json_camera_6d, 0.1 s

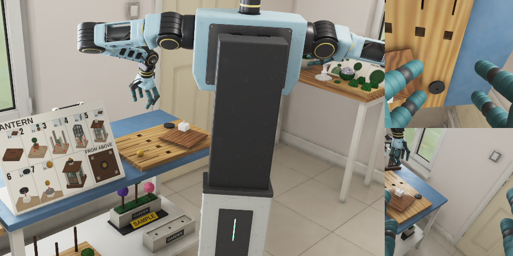R 486 -317 1846, -94 -6 33, 27 -73 63, 112, tips 19 -66 131, 19 66 131, -19 66 131, -19 -66 131. L -201 -115 1902, -12 74 66, -78 -48 40, 50, tips 19 33 131, 19 -33 131, -19 -33 131, -19 33 131. Base. Camera 879, 5 -91 -41
{"right": {"position": [0.486, -0.317, 1.846], "rotation": [-0.202, -0.679, -0.706, 0.271, -0.732, 0.625], "gripper": 0.112, "thumb": [0.019, -0.066, 0.131], "index": [0.019, 0.066, 0.131], "middle": [-0.019, 0.066, 0.131], "ring": [-0.019, -0.066, 0.131]}, "left": {"position": [-0.201, -0.115, 1.902], "rotation": [-0.616, 0.464, -0.637, -0.779, -0.484, 0.400], "gripper": 0.050, "thumb": [0.019, 0.033, 0.131], "index": [0.019, -0.033, 0.131], "middle": [-0.019, -0.033, 0.131], "ring": [-0.019, 0.033, 0.131]}, "base": [0.000, 0.000, 0.000]}

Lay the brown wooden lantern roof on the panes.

{"right": {"position": [0.486, -0.317, 1.846], "rotation": [-0.201, -0.679, -0.706, 0.272, -0.731, 0.626], "gripper": 0.112, "thumb": [0.019, -0.066, 0.131], "index": [0.019, 0.066, 0.131], "middle": [-0.019, 0.066, 0.131], "ring": [-0.019, -0.066, 0.131]}, "left": {"position": [-0.131, -0.103, 1.920], "rotation": [-0.578, 0.523, -0.626, -0.816, -0.385, 0.432], "gripper": 0.050, "thumb": [0.019, 0.033, 0.131], "index": [0.019, -0.033, 0.131], "middle": [-0.019, -0.033, 0.131], "ring": [-0.019, 0.033, 0.131]}, "base": [0.000, 0.000, 0.000]}
